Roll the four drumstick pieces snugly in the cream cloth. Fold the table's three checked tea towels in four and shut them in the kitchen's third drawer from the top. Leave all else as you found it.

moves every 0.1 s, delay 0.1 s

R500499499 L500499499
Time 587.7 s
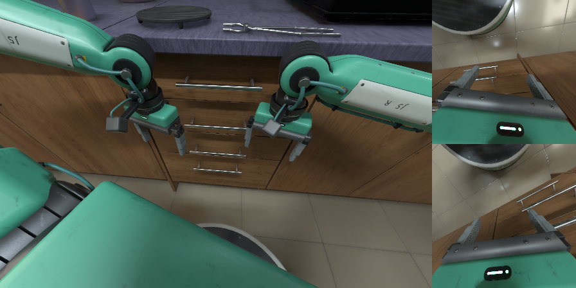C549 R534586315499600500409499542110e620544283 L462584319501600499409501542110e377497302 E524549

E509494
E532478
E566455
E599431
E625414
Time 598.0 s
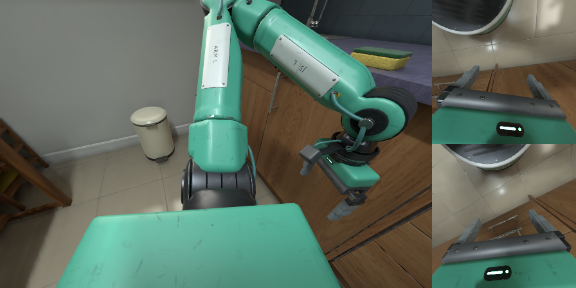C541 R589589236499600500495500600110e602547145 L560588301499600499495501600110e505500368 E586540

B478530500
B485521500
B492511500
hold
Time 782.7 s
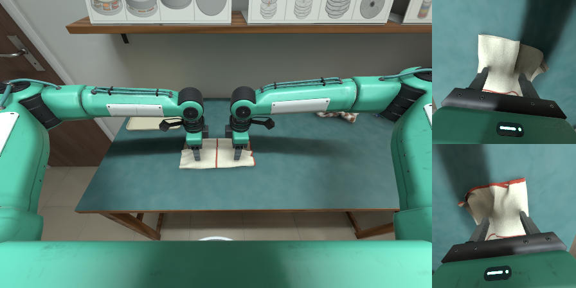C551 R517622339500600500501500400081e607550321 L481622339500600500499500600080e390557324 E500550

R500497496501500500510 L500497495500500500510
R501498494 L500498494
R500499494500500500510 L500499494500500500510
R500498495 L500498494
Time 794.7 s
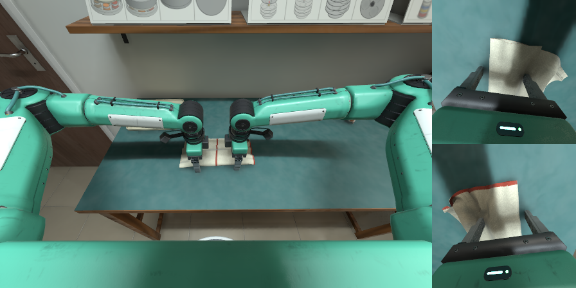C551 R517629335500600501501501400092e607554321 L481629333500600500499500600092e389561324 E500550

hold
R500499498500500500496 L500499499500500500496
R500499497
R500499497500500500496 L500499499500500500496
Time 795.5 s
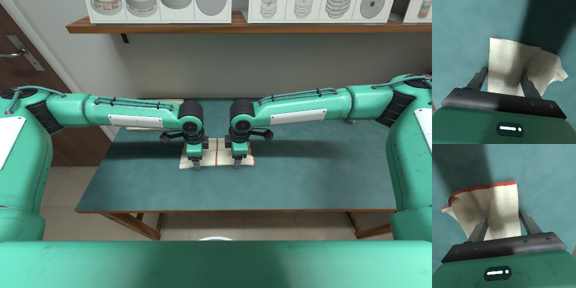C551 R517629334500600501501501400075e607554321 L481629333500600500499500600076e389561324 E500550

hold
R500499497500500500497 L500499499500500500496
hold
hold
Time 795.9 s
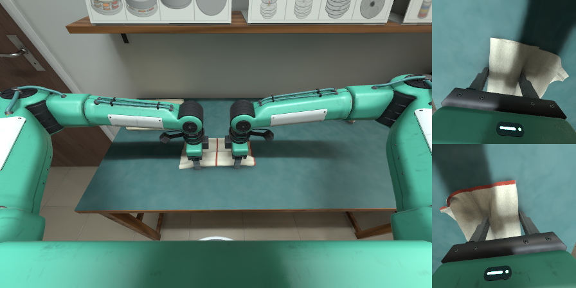C551 R517629333500600501501501400068e607554321 L481629332500600500499500600068e389561324 E500550

hold
R500500499500500500497 L500499499500500500497
R500500498500500500496 L500500498500500500496
hold
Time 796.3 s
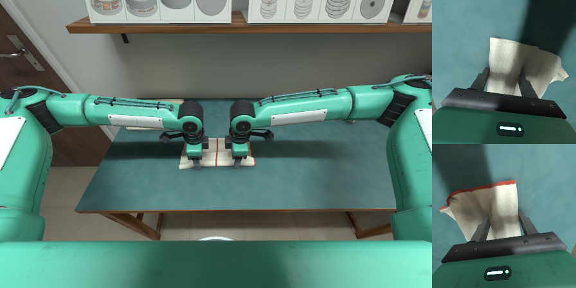C551 R517629333500600501501501400064e607554321 L481629332500600500499500600064e389561324 E500550

R500499498500500500497 L500499498500500500497
R500499497 L500499498
L500499498
hold
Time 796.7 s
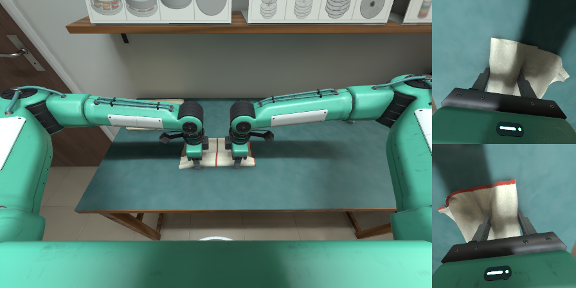C551 R517629332500600501501501400062e607554321 L481629332500600500499500600062e389561324 E500550

hold
hold
R500499500500500500505 L499498500501500500505
R500498502500500500512 L499498501501500500512
R500498503 L500498503
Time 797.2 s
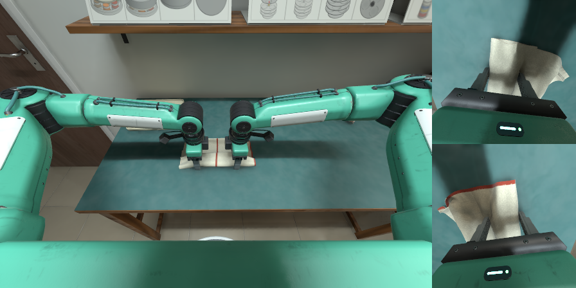C551 R517629333500600500501500400074e607554321 L480629332500600500499500600074e389560323 E500550

R500499503 L500499503
L500500502499500500500
R500501500499500500500 L500501500
L500501499499500500500
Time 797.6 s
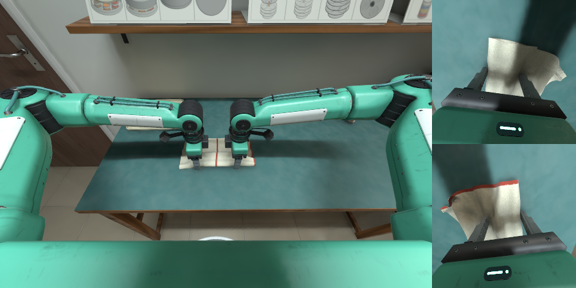C551 R517629334500600500501500400074e607554321 L481629333500600499499501600074e389561324 E500550

R500501499499500500500 L500501499499500500500
hold
R500500499
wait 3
R500499500497500500496 L500499500497500500496
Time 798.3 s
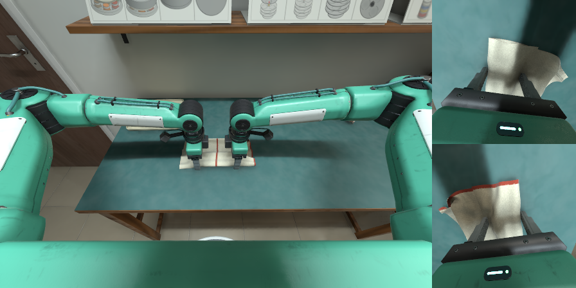C551 R517629334500600499501499400074e607555321 L481629333500600498499502600074e389561324 E500550

R500498501494500500500 L500498501494500500500e501499501
R500497501493500500497 L500498501493500500497
R500497501493500500496e498499501 L500498501493500500496
R500497501494500500497 L500498501494500499497
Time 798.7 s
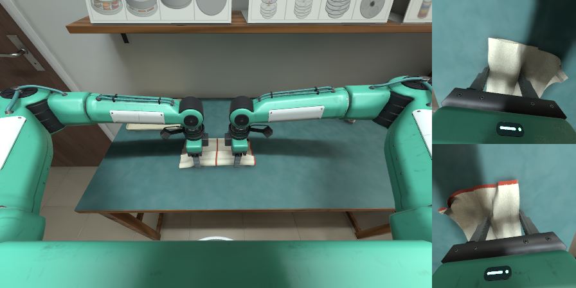C551 R517628334500600491501491400066e606555322 L481628334500600491499509600066e390561324 E500550

R500498501494500500497 L500498501494500499500
R500498501496500500500 L500499501495500500500
R500499501497500500500 L500500501497500501497
R500499500498500500500 L500500500498500500500
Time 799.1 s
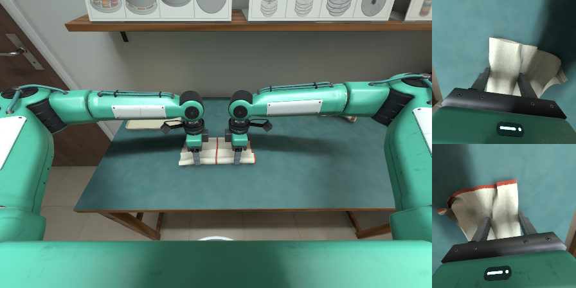C551 R517627335500599484501484401063e606554322 L481627335500599483499517599062e390561324 E500550

R500499500498500500500 L500500500498500500500
hold
hold
hold
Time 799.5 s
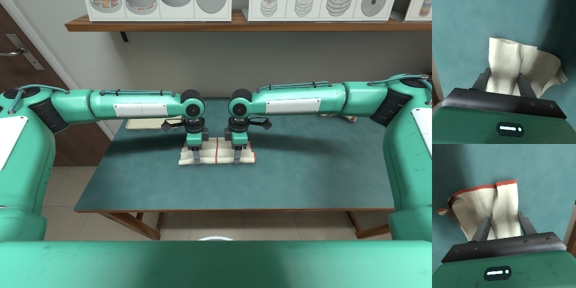C551 R517626335500598482501482402062e605554322 L481626335500598481499519598061e391561325 E500550

R500498499502500500506 L500499499502500500507
R500494499504500500507 L500495499504500500508
R500486500505500500500 L500486500505500500500e497489499
R500478503505500500494 L500478503505500500494e498484499
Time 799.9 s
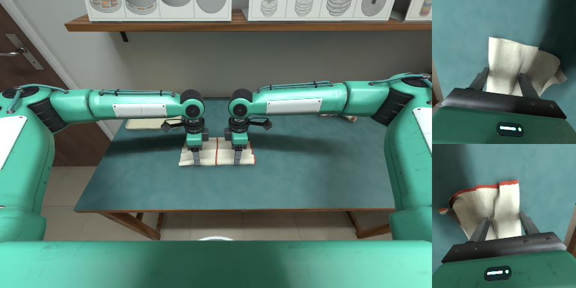C551 R517625335500599485501485401069e606552321 L481625335500599485499515599069e390559324 E500550

R500478517506500500500 L500478517506500500500e500485500
R500482533505500500493 L500482533505500500488e504492502
R500483543505500500500 L499483543505500500500e509492504
R500484543505500500494 L499484544505500500494e509492504
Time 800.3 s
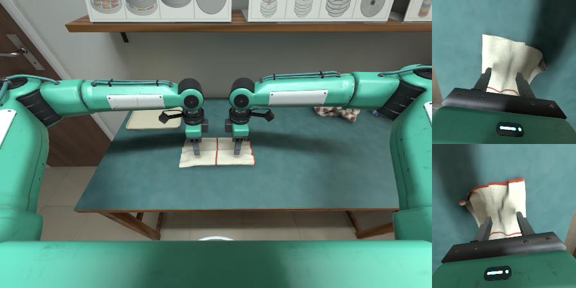C551 R517617347500600493501493400056e605548322 L481617347500600493499507600056e391554325 E500550

R500484541506500500500 L499484543506500500500e510491504
R501484539506500500500 L500485540506500500500
R501489525 L500490525
hold
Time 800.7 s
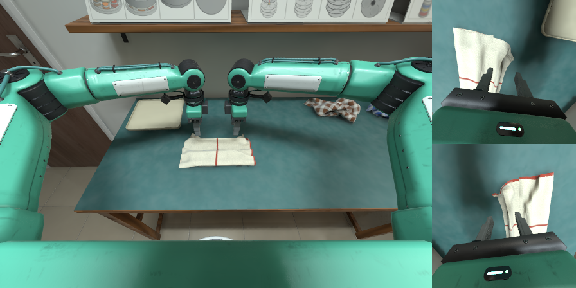C551 R517611362500600500501500400050e601546323 L481612362500600499499501600050e395551326 E500550

hold
hold
hold
R502501500499507499500 L499500500499493501500
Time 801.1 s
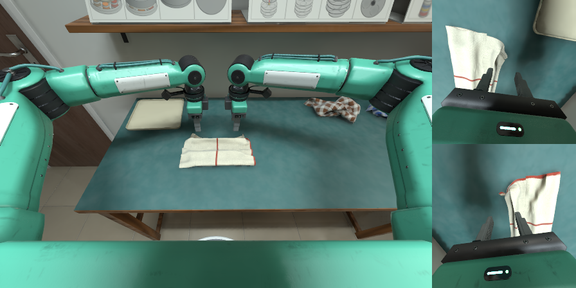C551 R517611363500600500501500400050e601546323 L481611363500600500499500600050e395551326 E500550

R503502500498514497500 L498501500498485502500
R504502500497518497500 L497502500497482503500
R504501500497518497500 L497502500497483503500
R504502500497518497500 L497502500497483503500
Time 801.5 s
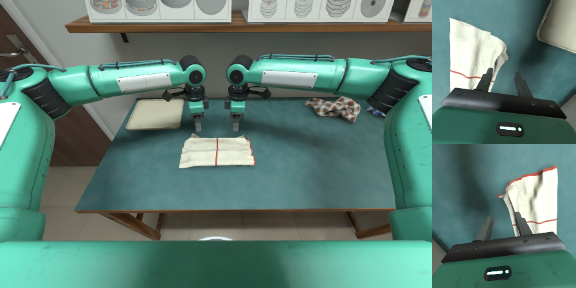C551 R519612363503600496481497402050e600546324 L480612363497600496479503598050e397551327 E500550

R504502500497518497497e494497502 L498502499496482503497
R504502500497518497500e494497502 L498502500496482503500
R504501500497517497500e495500502 L498502500497483503500
R504502499497517497500 L497502500497483503500
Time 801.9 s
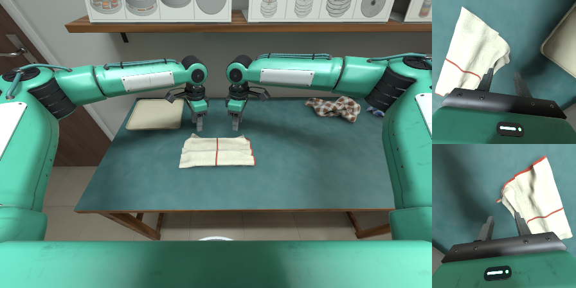C551 R520613364506599491456494410047e598545324 L479613364494599490455506589047e399552327 E500550

R504502500497518496500 L497502500497483503500e505500502
R504502500497518497500 L497502500497483503500
R504502500497517497500 L498502500497483503500
R505502500497517497500 L498502500497482503500
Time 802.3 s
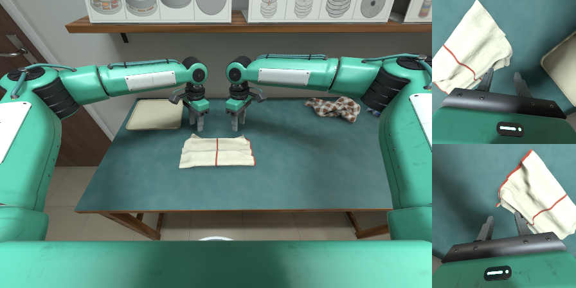C551 R522615364508598484434493425047e597546325 L478615364493598484433507574047e400552328 E500550

R504501500497518497500 L498502500497482503500
R504501501498518497500 L497502500497483503500
R504502500497517497500 L497502500497483503500e503501501
R504502500497517497500 L497502500497483502500
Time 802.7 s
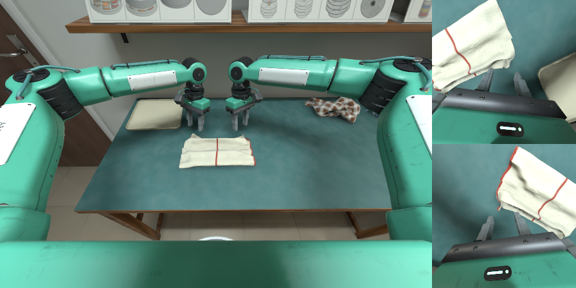C551 R524616364507597478417494445047e597547325 L477616364493597478416506554047e401553328 E500550

R504502500497518497497 L498502500497483503497
R504501500497518497500e498501501 L498502500497483503500
R504502500497517497500e496500502 L498502500497483503500
R503502500497517497500 L497502500497482502500
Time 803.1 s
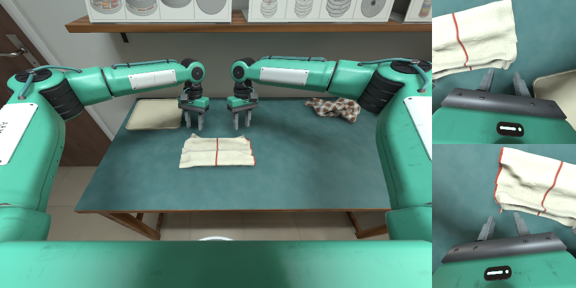C551 R526617365505596471405496468044e597547325 L476617365495596472405504531044e401553328 E500550

R504502500497518497500 L497502500497482502500
R504502500497518497500 L497501500497483503500
R504503500498516497500 L498502499497484503500e502501501
R503510497499510498500 L499509497498490502500
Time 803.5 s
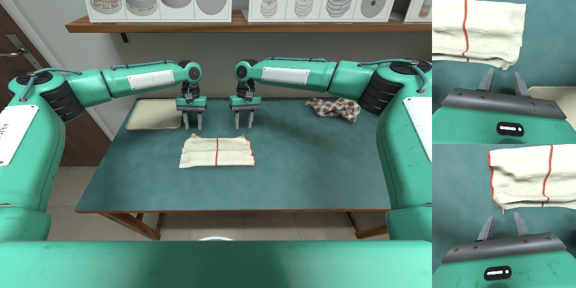C551 R527618365502594466400499493044e597548325 L475618365499594467400501506044e400554328 E500550

R501517494 L499516494
R500521492 L500521492
R500519492500500500500 L500519492
R500512494e497505502 L500512495
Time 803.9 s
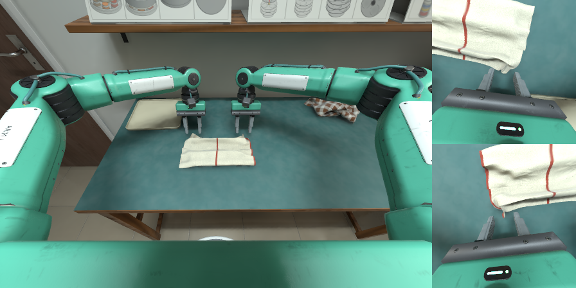C551 R528625363501594466400501500044e599553325 L474625363500594466400500500044e399558328 E500550

hold
hold
L500499498
R500499499500500500486 L500499498500500500486
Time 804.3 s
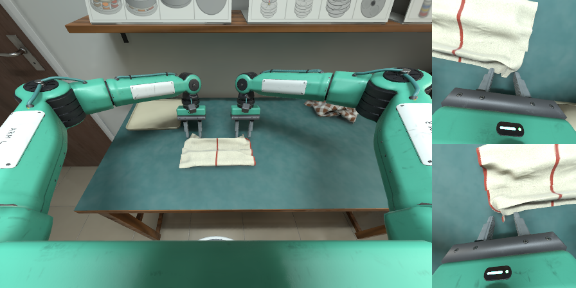C551 R528628362501594465400501500044e599552325 L474627362500594466400500500044e399559328 E500550

L500500498
R500499498500500500471 L500500497500500500473
L500500497
R500499498
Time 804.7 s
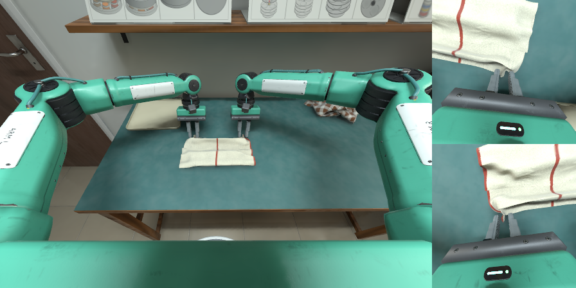C551 R528628362501594465400501500014e599552325 L474628362500594466400500500014e399559328 E500550

hold
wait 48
R500499499500500500493 L500499499500500500493
R500499499500500500493 L500499499500500500493
R500499499500500500495 L500499499500500500495
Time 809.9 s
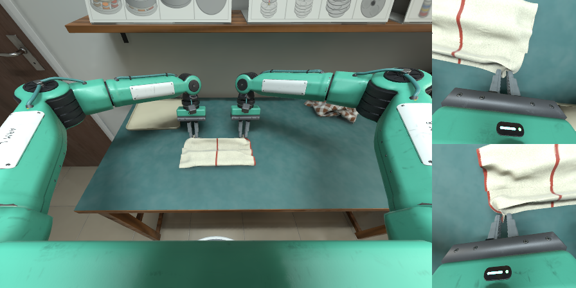C551 R528628362501594465400501500004e599552325 L474628361500594466400500500005e399559328 E500550

hold
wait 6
L499499499
hold
L499499499
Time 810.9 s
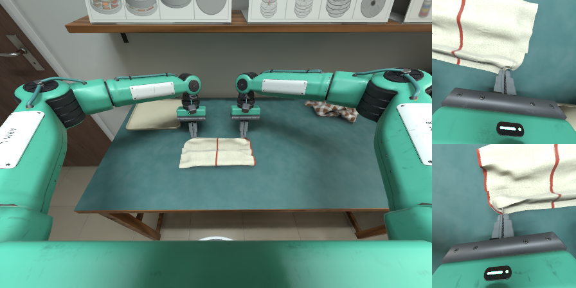C551 R528628362501594465400501500002e599552325 L474628361500594466400500500002e399559328 E500550

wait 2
R501495500 L498495500
R502491501 L496491501
R503488502 L495488502
R504488502 L494488502
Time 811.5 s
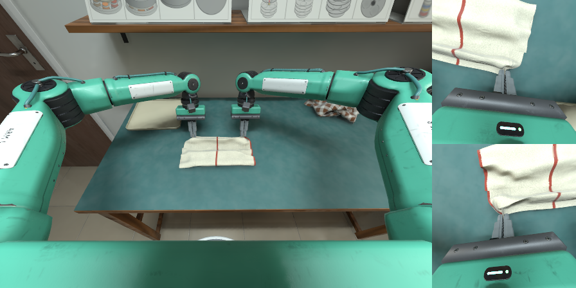C551 R528625362500594465400500500002e599551324 L474626362500594466400500500002e398558327 E500550

R504489503 L492489503
R505490504 L490490504
R506490504 L489490505e499492499
R507490504 L488491505
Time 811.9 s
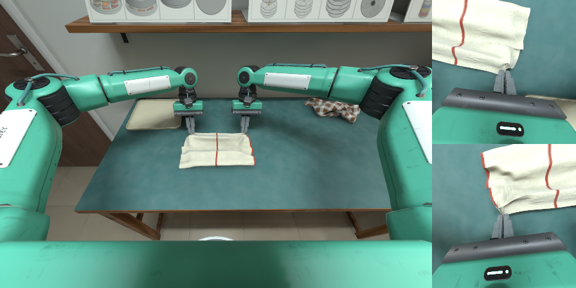C551 R528621364499594465400499500002e599550324 L472621364501594466400501500004e397556327 E500550

R508490504 L487491504
R509491504 L486491504
R509495502
L489499501
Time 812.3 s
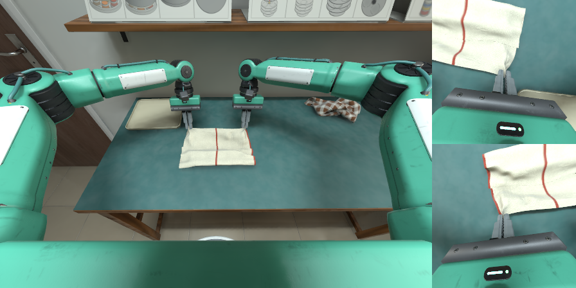C551 R528617366498594465400498501002e599548324 L470617365503594466400503500005e396553326 E500550

hold
hold
hold
R503498498e494495502 L496498499
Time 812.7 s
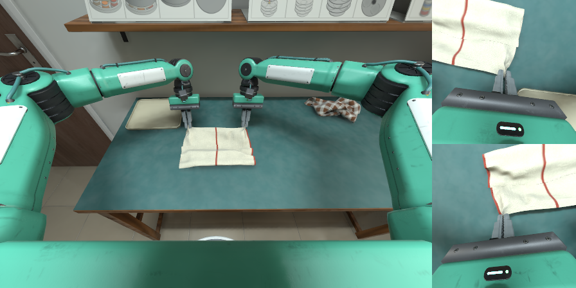C551 R528617366498594465400498501002e599548324 L470617365503594466400503500005e396553326 E500550

R498495496 L500495497
R499491494501498497500 L500491495501500503500
R502488492502499498500 L498489493502500502500
R504486492502500499500 L497486492503500502500
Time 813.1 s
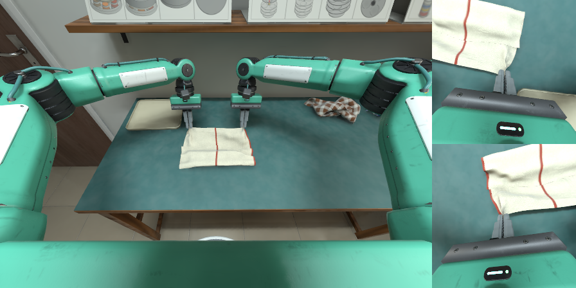C551 R527615364500594466400499500002e599546324 L471615364501594466400501500003e396552326 E500550

R504486491502499499500 L497486492503500502500
R503488491503499499500 L497488492503500502500
R503490491503499499500 L497490491503500501500
R503490491503500498500 L496490491504500501500
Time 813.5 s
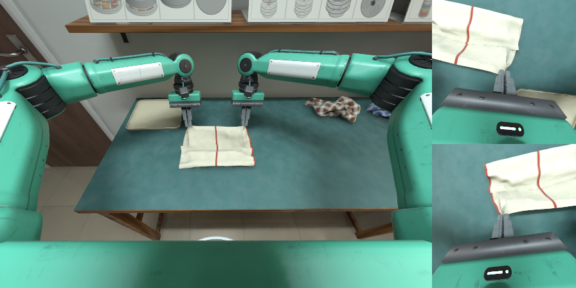C551 R527610361499595470400499500002e602543322 L471610361501595470400501500003e393549325 E500550

R503491491503500498500 L496491491504501502500
R503494494 L497494494
R504497497501499499500
L497499500500500501500
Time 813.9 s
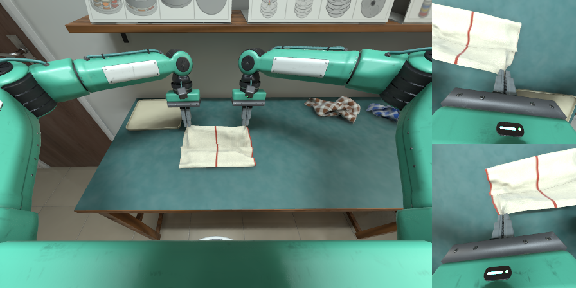C551 R527607359500596473400500500002e604541321 L471607358501597474400501500003e391547324 E500550

hold
hold
hold
hold
